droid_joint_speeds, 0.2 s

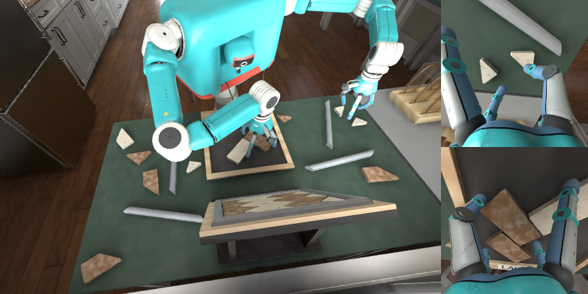R joints 59 38 -61 119 -109 96 64, 349 -111 33, -3 6 -100, -93 -38 0, 110, tips 0 -63 123, 89 0 115, 0 60 123, -83 0 118. L joints 73 64 -76 101 -92 79 -105, 471 289 55, 0 0 -100, -92 -39 0, 45, tips 0 29 124, 96 0 108, 0 -29 123, -96 0 109. Torso joints 402. Base. Camera 658 -485 629, -50 32 -81, 60 80 -5

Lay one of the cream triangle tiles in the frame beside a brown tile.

[0.07, 0.03, 0.08, 0.06, 0.12, 0.07, 0.06, 0.13, 0.000, 0.024, 0.000, 0.030, 0.000, -0.024, 0.000, -0.015, 0.000, -0.046, 0.000, -0.030, 0.00, 0.00, 0.00, -0.02, 0.00, 0.00, 0.03, 0.64, 0.000, 0.000, 0.000, 0.000, 0.000, 0.000, 0.000, 0.000, 0.000, 0.000, 0.000, 0.000, 0.000, 0.000, 0.000, 0.00]
